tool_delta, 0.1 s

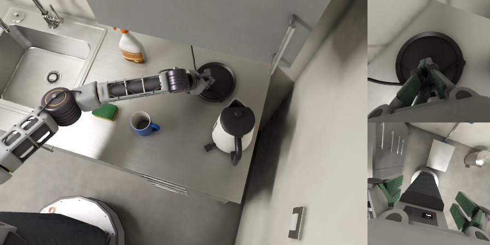R -429 712 -245, 0 100 0, -29 0 -96, 112. L 44 1079 532, 50 80 35, 59 -2 -81, 0. Camera 2035, -5 95 32, 100 5 0

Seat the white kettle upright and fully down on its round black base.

R500500500 L497500499500499500501
